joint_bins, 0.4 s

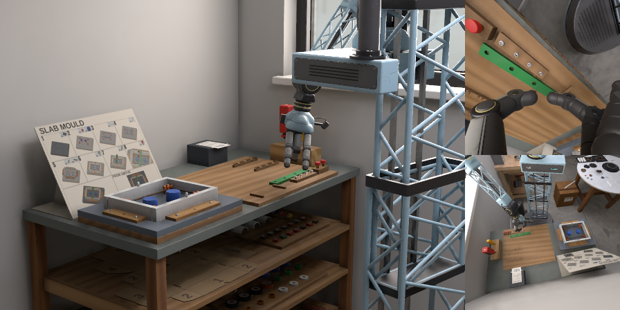R joints 55 70 36 124 -111 25 -68, 531 -131 952, 11 12 -99, -77 64 -1, 15, tips 0 -21 158, 30 125 156, 0 18 160, -30 123 158. Torso joints 830. Base. Camera -1215 1608 1543, 75 -63 -23, -64 -76 -1

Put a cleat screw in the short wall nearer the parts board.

130 133 122 122 126 123 124 26 128 128 128 128 128 128 128 128 128 128 128 128 128 128 128 128
